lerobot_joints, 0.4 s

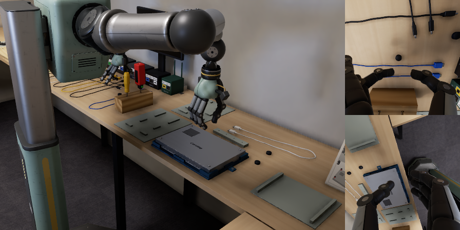R joints 139 78 -138 134 -84 6 -37, 355 -377 1033, 0 -1 -100, -100 0 0, 36, tips 0 -28 145, 23 26 146, 0 26 147, -23 26 147. L joints 95 76 -123 88 -62 2 -72, 436 549 868, 0 0 -100, 100 9 0, 32, tips 0 26 128, 23 -102 129, 0 -24 130, -23 -98 133. Torso joints 801. Base. Camera -277 -1212 1532, 47 78 -42, 86 -50 2
{"right_j1.pos": 138.9, "right_j2.pos": 77.8, "right_j3.pos": -138.2, "right_j4.pos": 134.1, "right_j5.pos": -83.8, "right_j6.pos": 6.3, "right_j7.pos": -37.1, "right_grip.pos": 28, "right_thumb_x.pos": 0.0, "right_thumb_y.pos": -27.5, "right_thumb_z.pos": 144.9, "right_index_x.pos": 23.0, "right_index_y.pos": 26.0, "right_index_z.pos": 146.5, "right_middle_x.pos": 0.0, "right_middle_y.pos": 25.7, "right_middle_z.pos": 146.9, "right_ring_x.pos": -23.0, "right_ring_y.pos": 26.0, "right_ring_z.pos": 146.9, "left_j1.pos": 95.1, "left_j2.pos": 75.6, "left_j3.pos": -122.5, "left_j4.pos": 88.5, "left_j5.pos": -62.4, "left_j6.pos": 1.7, "left_j7.pos": -72.0, "left_grip.pos": 25, "left_thumb_x.pos": 0.0, "left_thumb_y.pos": 25.5, "left_thumb_z.pos": 128.5, "left_index_x.pos": 23.0, "left_index_y.pos": -102.5, "left_index_z.pos": 129.0, "left_middle_x.pos": 0.0, "left_middle_y.pos": -23.9, "left_middle_z.pos": 130.2, "left_ring_x.pos": -23.0, "left_ring_y.pos": -98.2, "left_ring_z.pos": 133.0, "t1.pos": 800.8, "forward.pos": 0.0, "left.pos": 0.0, "turn_left.pos": 0.0}

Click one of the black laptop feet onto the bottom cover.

{"right_j1.pos": 139.0, "right_j2.pos": 77.8, "right_j3.pos": -138.1, "right_j4.pos": 134.1, "right_j5.pos": -84.0, "right_j6.pos": 6.5, "right_j7.pos": -37.2, "right_grip.pos": 28, "right_thumb_x.pos": 0.0, "right_thumb_y.pos": -27.7, "right_thumb_z.pos": 144.7, "right_index_x.pos": 23.0, "right_index_y.pos": 25.7, "right_index_z.pos": 146.4, "right_middle_x.pos": 0.0, "right_middle_y.pos": 25.4, "right_middle_z.pos": 146.9, "right_ring_x.pos": -23.0, "right_ring_y.pos": 25.9, "right_ring_z.pos": 146.9, "left_j1.pos": 87.4, "left_j2.pos": 75.8, "left_j3.pos": -121.9, "left_j4.pos": 90.0, "left_j5.pos": -55.0, "left_j6.pos": -0.9, "left_j7.pos": -88.6, "left_grip.pos": 25, "left_thumb_x.pos": 0.0, "left_thumb_y.pos": 25.6, "left_thumb_z.pos": 128.5, "left_index_x.pos": 23.0, "left_index_y.pos": -103.1, "left_index_z.pos": 129.5, "left_middle_x.pos": 0.0, "left_middle_y.pos": -24.8, "left_middle_z.pos": 130.6, "left_ring_x.pos": -23.0, "left_ring_y.pos": -102.7, "left_ring_z.pos": 128.6, "t1.pos": 799.9, "forward.pos": 0.0, "left.pos": 0.0, "turn_left.pos": 0.0}
